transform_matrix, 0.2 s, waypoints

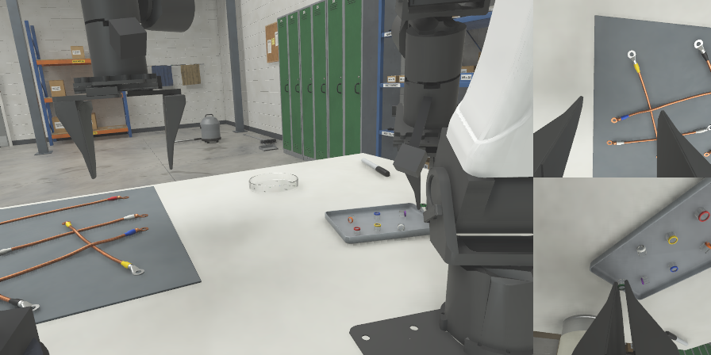R 248 -371 887, 30 -19 -93, 55 84 1, 7. L 270 -35 964, -2 -1 -100, -8 100 -1, 75. Camera -141 -97 1042, 95 -19 -26, -21 -98 -6
right matrix: -0.782 0.546 0.302 0.248 0.512 0.838 -0.190 -0.371 -0.357 0.006 -0.934 0.887; gripper: 0.007
left matrix: -0.997 -0.078 -0.016 0.270 -0.078 0.997 -0.007 -0.035 0.017 -0.006 -1.000 0.964; gripper: 0.075

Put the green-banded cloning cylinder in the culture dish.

right matrix: -0.799 0.515 0.311 0.258 0.482 0.857 -0.181 -0.367 -0.359 0.006 -0.933 0.893; gripper: 0.005
left matrix: -0.997 -0.078 -0.016 0.269 -0.078 0.997 -0.007 -0.035 0.017 -0.006 -1.000 0.964
